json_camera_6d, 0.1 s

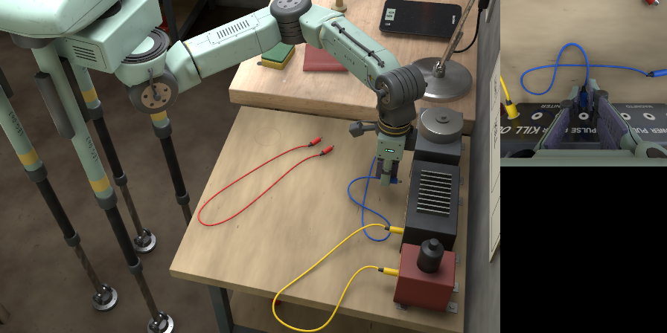R 293 20 1191, 8 67 73, 28 -72 63, 12. Base. Camera 968, -8 -67 -74
{"arm": {"position": [0.293, 0.020, 1.191], "rotation": [-0.958, -0.155, 0.243, 0.278, -0.722, 0.634], "gripper": 0.012}, "base": [0.000, 0.000, 0.000]}

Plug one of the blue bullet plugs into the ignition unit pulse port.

{"arm": {"position": [0.300, 0.021, 1.189], "rotation": [-0.958, -0.154, 0.242, 0.277, -0.722, 0.634], "gripper": 0.000}, "base": [0.000, 0.000, 0.000]}
